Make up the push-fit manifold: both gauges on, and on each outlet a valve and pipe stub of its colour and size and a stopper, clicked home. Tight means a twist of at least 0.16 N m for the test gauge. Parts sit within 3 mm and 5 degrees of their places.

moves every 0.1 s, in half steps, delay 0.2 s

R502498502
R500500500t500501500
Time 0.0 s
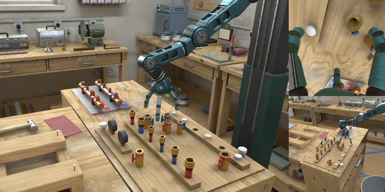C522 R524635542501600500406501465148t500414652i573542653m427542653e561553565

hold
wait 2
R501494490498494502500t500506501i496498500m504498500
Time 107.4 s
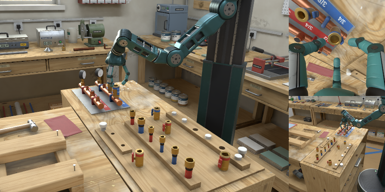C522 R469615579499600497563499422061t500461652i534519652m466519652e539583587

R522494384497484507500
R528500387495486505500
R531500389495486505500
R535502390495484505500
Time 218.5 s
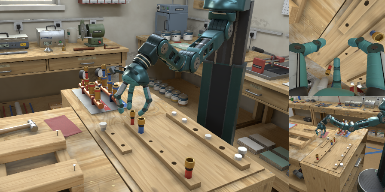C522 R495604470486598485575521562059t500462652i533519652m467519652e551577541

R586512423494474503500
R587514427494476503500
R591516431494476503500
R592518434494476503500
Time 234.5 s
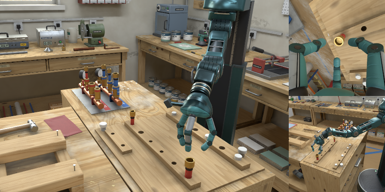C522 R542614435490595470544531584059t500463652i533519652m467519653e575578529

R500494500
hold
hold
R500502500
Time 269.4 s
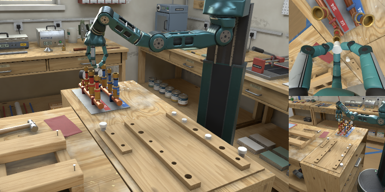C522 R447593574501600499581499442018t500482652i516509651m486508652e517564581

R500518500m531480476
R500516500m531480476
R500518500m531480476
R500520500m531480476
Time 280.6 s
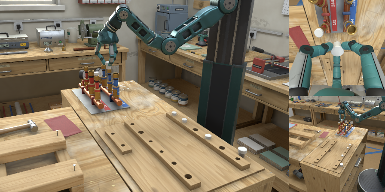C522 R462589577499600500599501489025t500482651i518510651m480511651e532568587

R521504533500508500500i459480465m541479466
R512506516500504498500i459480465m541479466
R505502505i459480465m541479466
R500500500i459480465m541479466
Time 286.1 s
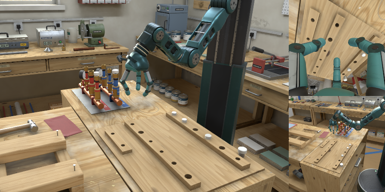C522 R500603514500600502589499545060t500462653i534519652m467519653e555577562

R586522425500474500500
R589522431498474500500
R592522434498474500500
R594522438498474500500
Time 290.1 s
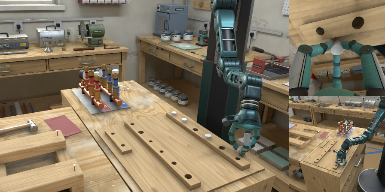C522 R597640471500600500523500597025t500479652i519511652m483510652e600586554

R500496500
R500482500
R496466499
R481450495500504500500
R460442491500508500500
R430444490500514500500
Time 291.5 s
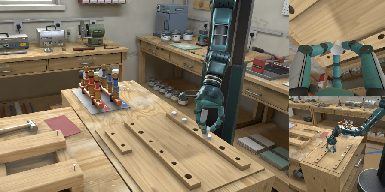C522 R558617469500600500549500587025t500479652i519511652m483510652e584578546

R389472528500522500500
R392472534500522502500
R392472539500522502500
R395472545500522500500
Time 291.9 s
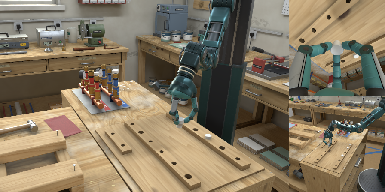C522 R534612474500600500562500579025t500479652i519511652m483510652e573573546

R396472549500522500500
R396472553500522500500
R399474557500522502500
R402474562500522502500
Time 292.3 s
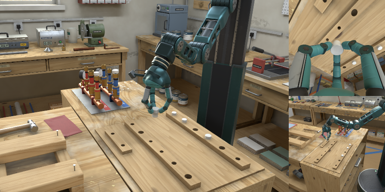C522 R513606483500600500573500568025t500479652i519511652m483510652e562568548

R406474566500522500500
R409474569500522500500
R411476573500520500500
R414476577502520502500
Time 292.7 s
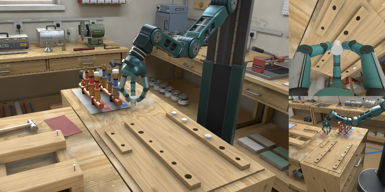C522 R492601496500600500583500556025t500479652i519511652m483510652e551564552

R416476581502522502500
R421476584500522502500
R426478589500522500500
R430478591500520500500
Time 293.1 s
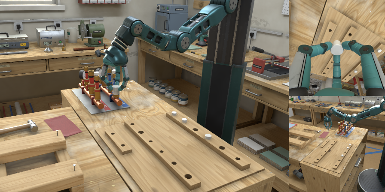C522 R475596512500600500591500542025t500479652i519511652m483510652e541559558

R433478594500520500500
R435478596500520502500
R439480599500522502500
R444482603500522500500
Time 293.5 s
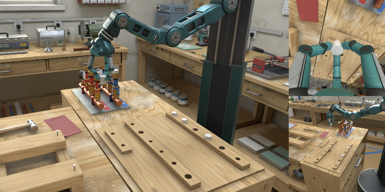C522 R460591531500600500596500529025t500479652i519511652m483510652e532554566

R448482604500522500500
R452482606500520500500
R457484609502520502500
R461488613502520500500
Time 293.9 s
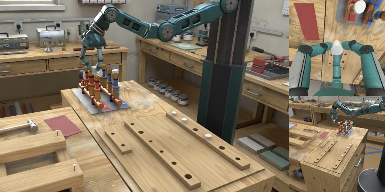C522 R448588552500600500599500513025t500479652i519511652m483510652e525550576

R465490612500522500500
R469494609500520500500
R476500604500518500500
R482506587500516502500
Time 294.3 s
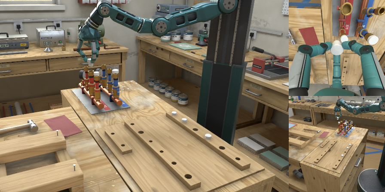C522 R440585574500600500600500498025t500479652i519511652m483510652e520546587

R489514568500514502500
R496520541i469482477m530482479
R499518520502504500500
R499510506
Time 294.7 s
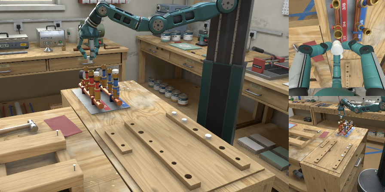C522 R437587591500600500599500488025t500479652i519511652m483510652e518545596

R500504502
hold
hold
R500512500500500498500
R500524498497500496500
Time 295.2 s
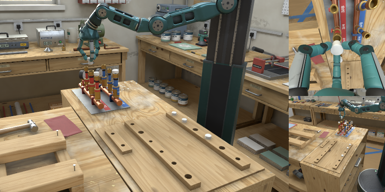C522 R436589593500600501599500487025t500479652i518511652m482510652e518546597

R500530498
R500528498500500498500
R502524498
R502518498
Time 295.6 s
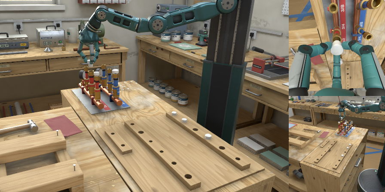C522 R436593593501600500599499487025t500479652i518511652m482510652e518545598

R500518500
R500518500
R500520500
R500522500
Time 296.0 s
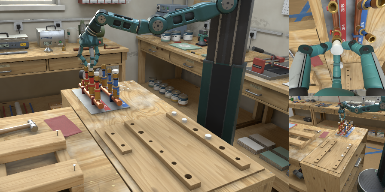C522 R437598593502600500599498487025t500479652i518511652m482510652e518546598

R502526500
R500528500
R502534500t500526486i467481476m532480477
R502544500t500529483i464479471m535478473
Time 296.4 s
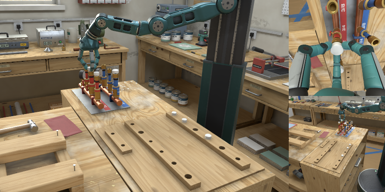C522 R436602593502600500599498487025t500479652i518511652m482510652e519547598

R502544500t500532480i462478468m539477467
Rt500533479i460477467m540477465
R500526500
R502510500
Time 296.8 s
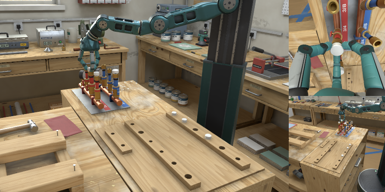C522 R437602592499600500599500487025t500479651i518511651m483510651e518546597

R500502500
R500496500
R502494502
hold
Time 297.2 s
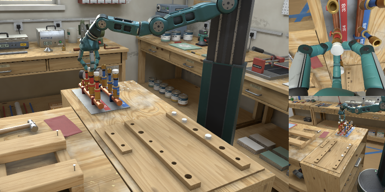C522 R436602592501600500599499487025t500479651i518511651m483510651e519547597

Rt500530482i463479470m537479470
Rt500533479i460477466m540477465
Rt500526485i467481476m533481476
R500498500t500509496i488493494m512493494
R500500500t500499500i500500501m500500501
Rt500499500i501500500m499500500
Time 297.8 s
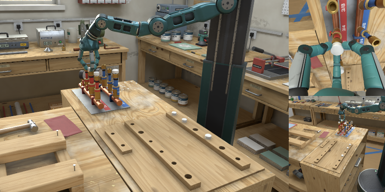C522 R437602593502600500599498487025t500479651i519511652m483510651e519547598

Rt500499500i501501500m499501500
Rt500499499i501501499m499501499
R500500500t500495499i505503499m494503499
R502486500t500487501i510506500m488507500
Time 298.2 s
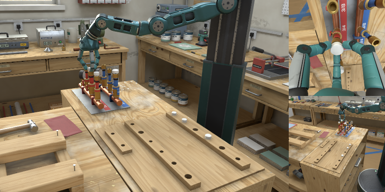C522 R437602593502600500599498487030t500477652i521512652m481511652e519547597

R503470495t500490501m489506500
R507460477500496500500i506503501m493504501
R511462452500494500500
R519476421502490500500
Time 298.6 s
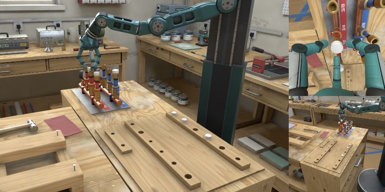C522 R437599592502600500599498487050t500466652i528516652m472516652e519547597

R528492399502486498500
R537500392502486498500
R541504393500486500500
R546508397500486500500
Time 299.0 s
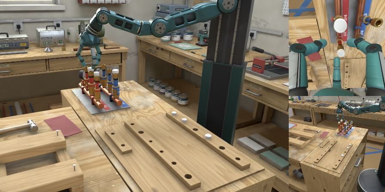C522 R440594578502600501600498494054t500465652i531518653m469518653e520548590

R550508398500486500500
R555510401500486500500
R557512403500486500500
R561514406502486500500
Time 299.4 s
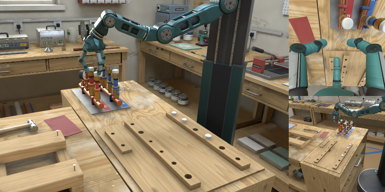C522 R450595557502600501600498504054t500465652i531518653m469518653e526554579

R566514408502486500500
R572514411500486498500
R575514415500486498500
R578514420500486500500
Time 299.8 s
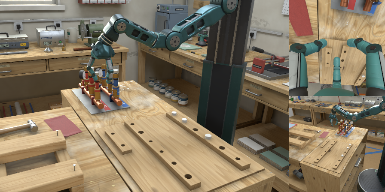C522 R463598537501600503599498514054t500465652i531518653m469518653e534560569

R582516424500486500500
R587518427500486500500
R589518429500486500500
R590516435500486500500
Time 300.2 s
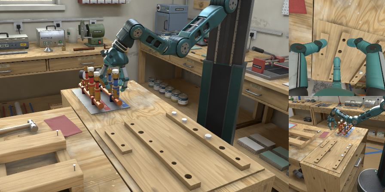C522 R479601521501600503597498523054t500465652i531518653m469518653e543566562

R593518440500486498500
R597520446498486498500
R600520449498486500500
R603520455500486500500
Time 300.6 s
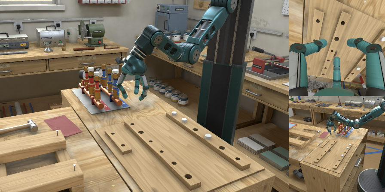C522 R497604507501600503594498533054t500465652i531518653m469518653e554572557

R603520459500486500500
R606522465500486500500
R607522469498486500500
R608524477498486498500
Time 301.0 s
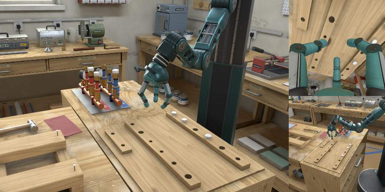C522 R518608498500600502591499542054t500465652i531518653m469518653e566579555

R609526483500486498500
R607528489500486498500
R608530493498486498500
R603536500498486498500
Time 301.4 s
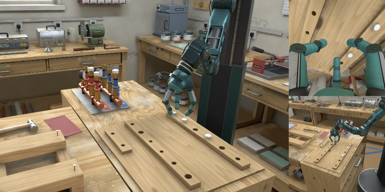C522 R541613493500600501586500551054t500465652i531518653m469518653e578585556

R596538505500488500500
R576540507500490500500
R555538506498492498500
R531534506
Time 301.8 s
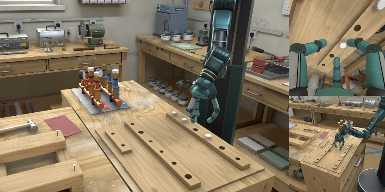C522 R562620493500600501581500559054t500465652i531518653m469518653e589591561

R515524504500498498500
R504514501
hold
hold
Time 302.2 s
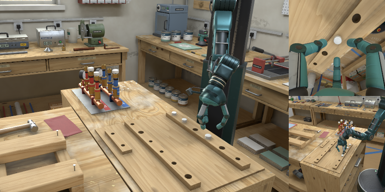C522 R570627494500600500578500562054t500465652i531518653m469518653e593594566

hold
R500516502t500504501i495497500m505497500
R500534502
R501546504t500504500
R500546502t500506500i495497500m505497500
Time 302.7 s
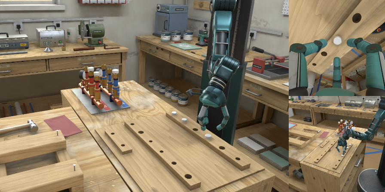C522 R570629494500600500578500562052t500466652i530517653m470518653e593594566

R500538502500500502500t500506500i495497500m505497500
R500524500t500505500
R500512500t500506500i495497500m505497500
R500508500t500506500i495497500m505497500
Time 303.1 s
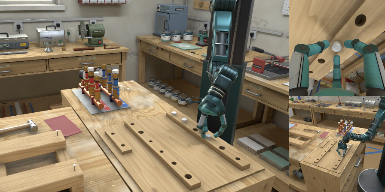C522 R570638494500600500578500562038t500473653i524514653m476514653e593595569

Rt500505500i495497500m505497500
Rt500506500i495497500m505497500
Rt500506500i495497500m505497500
Rt500501499i498499499m502499499
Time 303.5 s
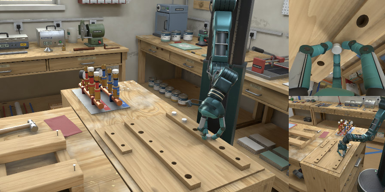C522 R570639494500600500578500562026t500480653i518511653m481511653e594596569

Rt500514492i482490489m518490489
Rt500526484i468481475m533481475
Rt500534476i460477462m541477463
Rt500533477i461477464
